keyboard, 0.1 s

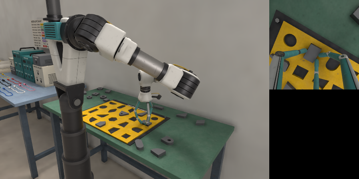R 67 547 1036, 2 100 2, -65 3 -76, 38, tips 0 -35 199, 11 17 196, -11 17 196. Base. Camera 572, 0 31 95, 100 0 0

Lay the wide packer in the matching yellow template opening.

> d1 r6 q1 z3 thumb 0 -2 0 index 1 1 0 middle -1 1 0
